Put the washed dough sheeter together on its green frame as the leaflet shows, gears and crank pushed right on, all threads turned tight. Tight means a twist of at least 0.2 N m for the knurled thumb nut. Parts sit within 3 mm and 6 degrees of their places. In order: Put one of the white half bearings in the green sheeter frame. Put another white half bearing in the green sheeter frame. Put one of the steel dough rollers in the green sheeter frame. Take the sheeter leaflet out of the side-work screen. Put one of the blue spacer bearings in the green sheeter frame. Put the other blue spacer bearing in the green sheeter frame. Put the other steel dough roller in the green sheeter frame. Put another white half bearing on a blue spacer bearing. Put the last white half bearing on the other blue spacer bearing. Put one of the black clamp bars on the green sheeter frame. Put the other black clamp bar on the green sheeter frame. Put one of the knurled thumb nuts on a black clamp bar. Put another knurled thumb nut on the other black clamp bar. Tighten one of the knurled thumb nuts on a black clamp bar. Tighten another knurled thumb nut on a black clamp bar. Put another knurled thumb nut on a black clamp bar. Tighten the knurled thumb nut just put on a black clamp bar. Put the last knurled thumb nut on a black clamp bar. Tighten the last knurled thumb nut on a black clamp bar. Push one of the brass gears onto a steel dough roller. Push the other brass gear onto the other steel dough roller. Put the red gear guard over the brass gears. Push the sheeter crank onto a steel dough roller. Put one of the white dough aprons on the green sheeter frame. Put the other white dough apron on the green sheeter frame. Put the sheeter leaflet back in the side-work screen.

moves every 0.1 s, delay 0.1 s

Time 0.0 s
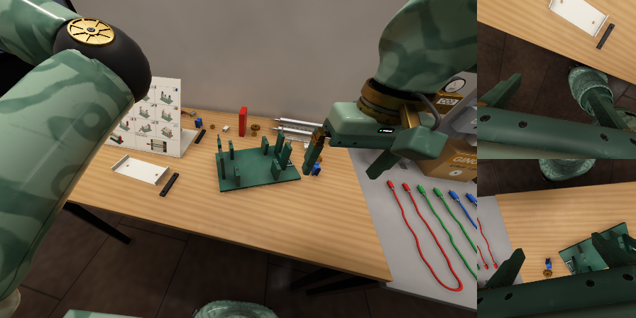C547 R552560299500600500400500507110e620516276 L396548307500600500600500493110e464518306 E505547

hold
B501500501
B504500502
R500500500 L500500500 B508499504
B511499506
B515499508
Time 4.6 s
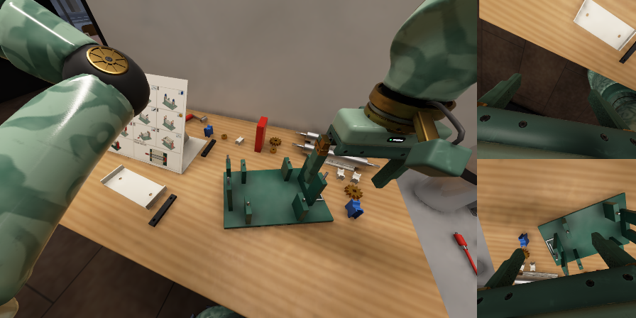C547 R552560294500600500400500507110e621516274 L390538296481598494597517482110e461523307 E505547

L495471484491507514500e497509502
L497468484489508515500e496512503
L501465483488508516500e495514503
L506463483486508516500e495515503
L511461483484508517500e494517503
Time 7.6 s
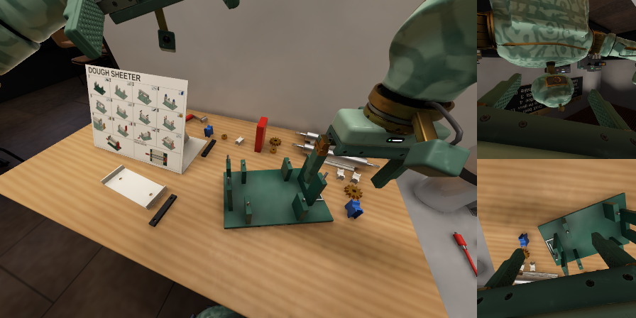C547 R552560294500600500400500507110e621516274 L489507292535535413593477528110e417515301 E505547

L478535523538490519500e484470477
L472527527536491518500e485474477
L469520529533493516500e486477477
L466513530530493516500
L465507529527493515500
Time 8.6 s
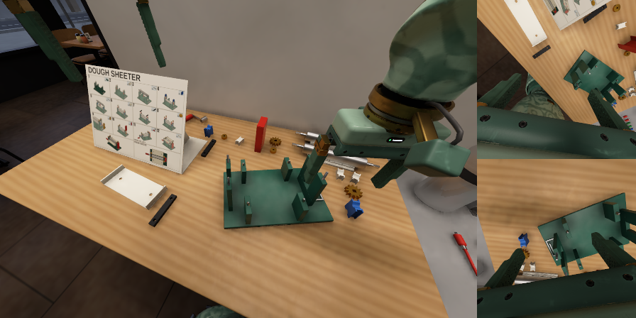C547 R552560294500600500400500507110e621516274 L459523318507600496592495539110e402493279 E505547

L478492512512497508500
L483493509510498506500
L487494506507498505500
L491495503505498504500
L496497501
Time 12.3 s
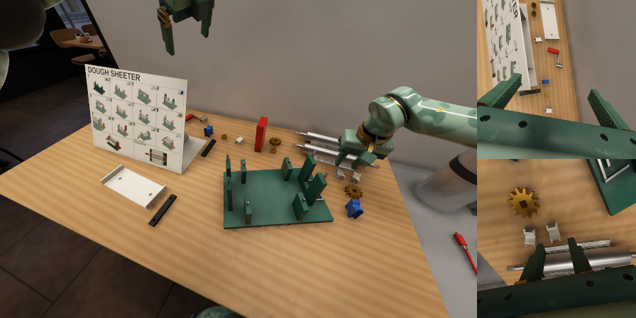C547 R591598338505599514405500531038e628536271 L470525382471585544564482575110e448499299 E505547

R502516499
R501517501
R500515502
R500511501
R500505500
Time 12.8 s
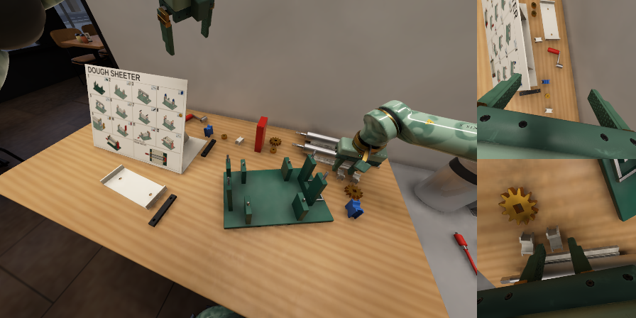C547 R592606339504599515405499532038e628540270 L470525382471585544564482575110e448499299 E505547

hold
hold
R500499499501500500476
hold
R500500499500500500500
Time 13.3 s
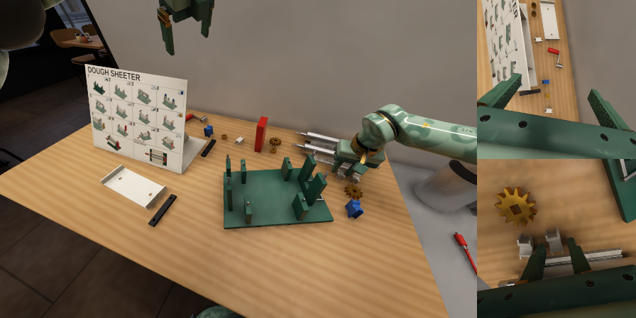C547 R592608339504599516405499532021e629541270 L470525382471585544564482575110e448499299 E505547

hold
hold
hold
R500492500
R500482500
R500468500
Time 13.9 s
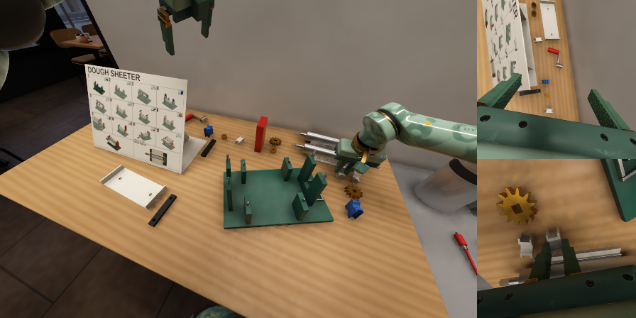C547 R592606339504599516405499532019e629541270 L470525382471585544564482575110e447499299 E505547

R499459499
R493454499500499500500
R483453497500498500500
R466452493499496500500
R450453490499494500500
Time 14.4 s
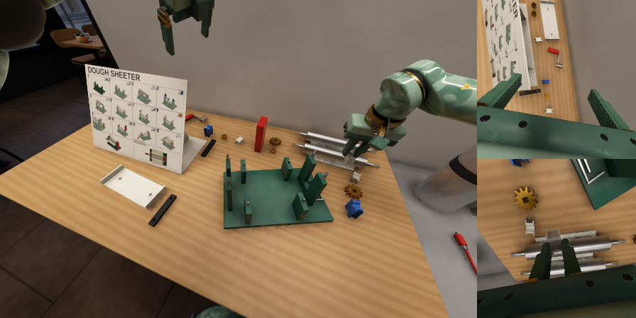C547 R587584338504599516404499529019e628531270 L470525382471585544564482575110e447499299 E505547

R438459487499493499500
R434467486500492500500
R432480486500492500500
R432492486500492500500
R432498485499492501500
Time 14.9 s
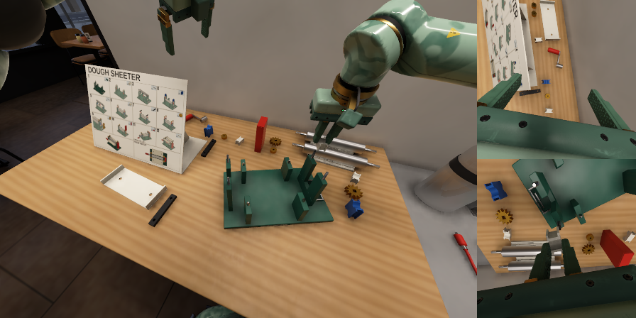C547 R554567331503599516401500516019e615520281 L470525382471585544564482575110e448499299 E505547

R432499485500491501500
R432500486500491501500
R432500486500492501500
R432501485500492501500
R435501486500492501500e447502515
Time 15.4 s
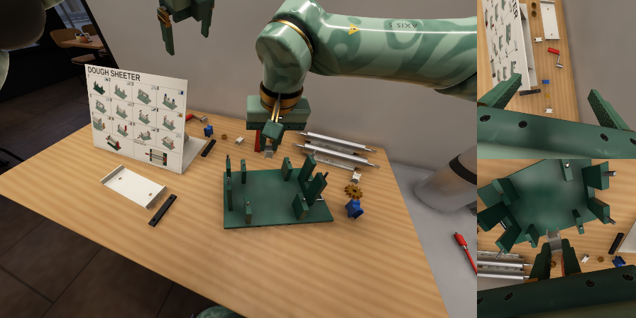C547 R519567322501599515400501501019e591516294 L470525382471585544564482575110e448499299 E505547

R445505488501493501500e454506511
R459511491501495501500
R476518495
R490521498500499501500
R498514499
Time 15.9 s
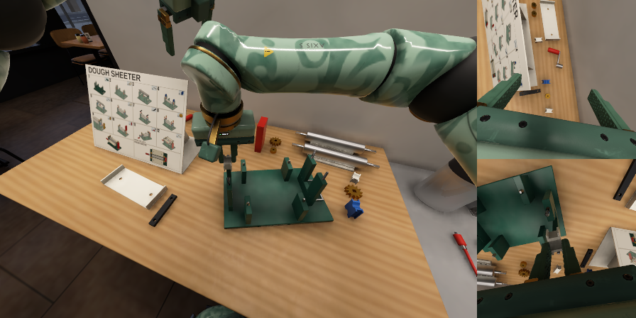C547 R497573318499599516400500492019e570519299 L470526382471585544564482575110e448500300 E505547

R500505500
R500500500
hold
hold
R501500498
R502500496
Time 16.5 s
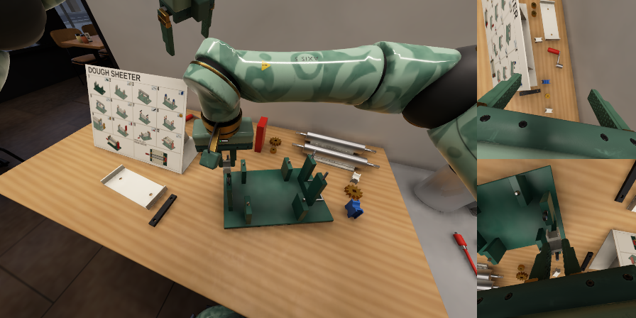C547 R497575318499599516400500492019e570522300 L470526382471585544564482575110e448500300 E505547

R502501495
R502502495
R501503496
R500504498
R500506499
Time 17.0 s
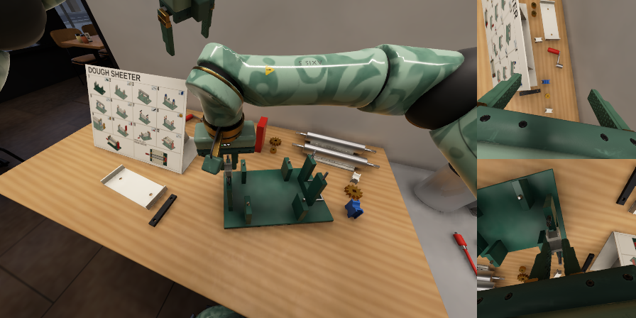C547 R498576316499599516400500492019e571522300 L470526382471585544564482575110e448500299 E505547

R500509499
R500514499
R500519499
R500523499
R500525498500500501500
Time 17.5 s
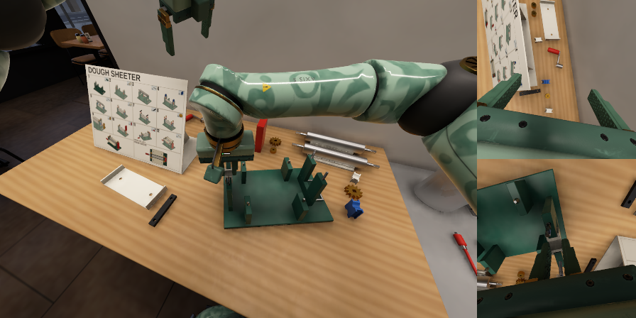C547 R498582316499599516400500492019e571526301 L470526382471585544564482575110e448500300 E505547

R500524499e502518502
R500521498e500517502
R500515498e500511501
R500509498e499507501
hold
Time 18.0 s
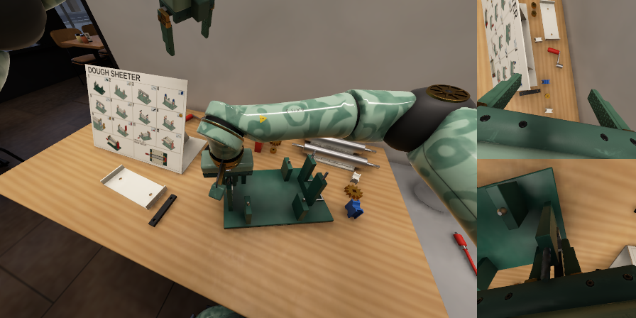C547 R498594316498599516400499492019e571534302 L470526382471585544564482575110e448499299 E505547

hold
hold
hold
R500499498500500500510
hold
R500499499
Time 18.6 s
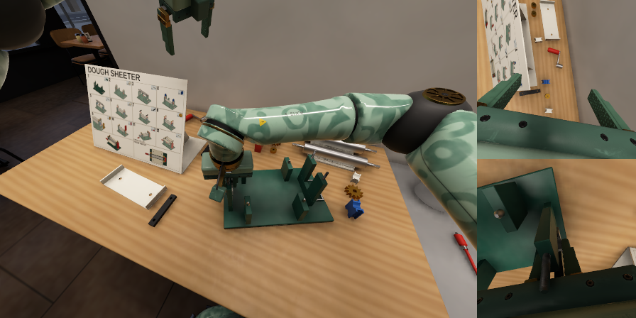C547 R498595315498599516400499492026e571534302 L470525382471585544564482575110e448499299 E505547

hold
hold
hold
R500495500
R500488500
R500476500
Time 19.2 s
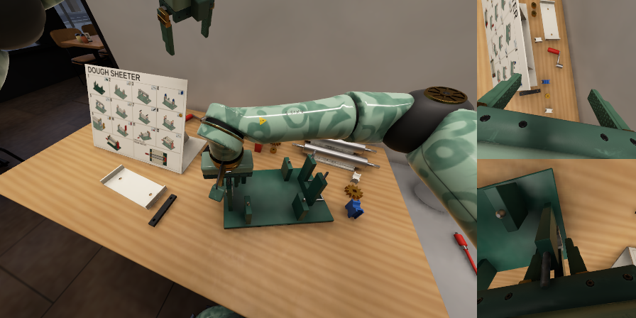C547 R498594315498599516400499492029e571534302 L470525382471585544564482575110e448499299 E505547

R500464499
R506456500500501500500
R516453502500503499500
R531453504499506500500
R549454506499510500500e541478486
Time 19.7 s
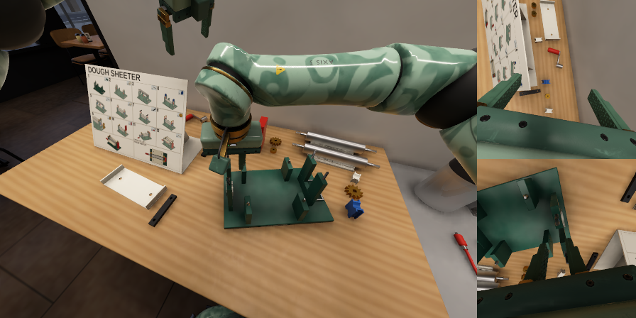C547 R502573316499599516400500495029e574522300 L470525382471585544564482575110e448499299 E505547

R562463508499513500500
R567475508499513499500
R568487508499513499509
R569494508499514499500
R570499508499514499500
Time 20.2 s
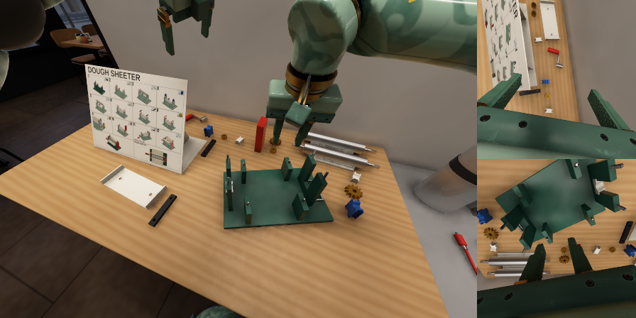C547 R535559321502599515401499517038e599514290 L470525382471585545564482575110e448499299 E505547

R570500508500514499500
R569501508500514499500
R569502508500514499500
R570510509500514499500
R570521509500514499500
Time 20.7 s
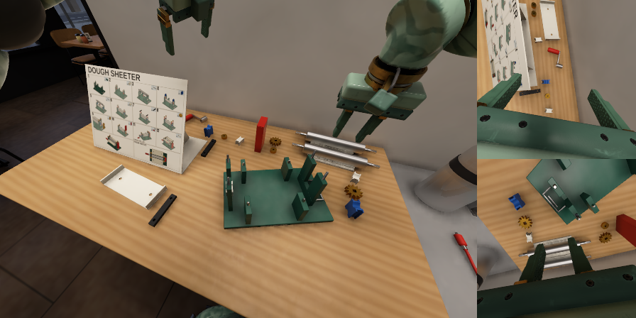C547 R571560326505599514409499541038e621516274 L470525382471585545564482575110e447499299 E505547

R567533508500513499500
R562541507500512498500
R548546505500509498500
R530548503501506499500
R515547501501503499500
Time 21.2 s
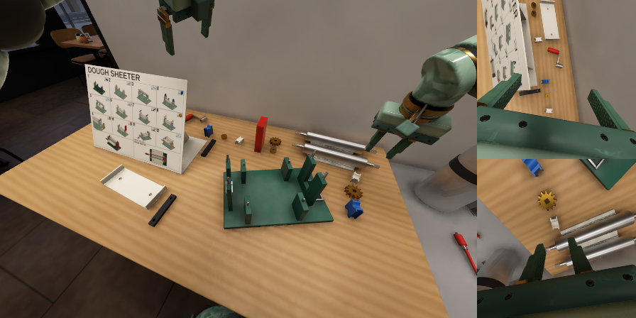C547 R601579331508599512419500558038e633527262 L470525382471585544564482575110e447499299 E505547

R505544500
R501535499
R500523499
R500511499
R500504499
